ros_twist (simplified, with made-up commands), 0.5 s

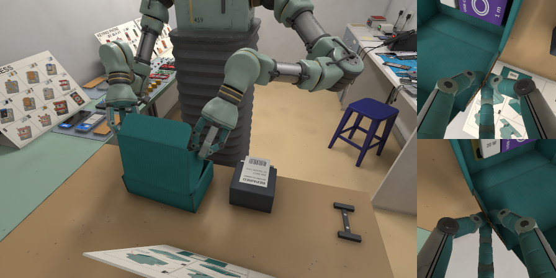R 553 -124 175, 55 26 -79, 55 60 58, 0, tips 0 -6 145, 9 5 146, -6 2 145. L 566 114 174, 52 -33 -79, -47 67 -58, 0, tips 0 5 145, 9 -5 147, -6 -2 145. Base. Camera 969 281 555, -75 -27 -61, -31 95 -4

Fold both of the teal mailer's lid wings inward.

right_twist: {linear: {x: -0.040, y: 0.026, z: -0.036}, angular: {x: 0.29, y: -0.30, z: -0.37}}
right_gripper: {position: 0.039}
right_thumb: {thumb_x: 0.000, thumb_y: 0.000, thumb_z: 0.000}
right_index: {index_x: 0.000, index_y: 0.000, index_z: 0.000}
right_middle: {middle_x: 0.000, middle_y: 0.000, middle_z: 0.000}
left_twist: {linear: {x: -0.042, y: -0.020, z: -0.036}, angular: {x: -0.32, y: -0.26, z: 0.38}}
left_gripper: {position: 0.038}
left_thumb: {thumb_x: 0.000, thumb_y: 0.000, thumb_z: 0.000}
left_index: {index_x: 0.000, index_y: 0.000, index_z: 0.000}
left_middle: {middle_x: 0.000, middle_y: 0.000, middle_z: 0.000}
cmd_vel: {linear: {x: 0.000, y: 0.000}, angular: {z: 0.000}}
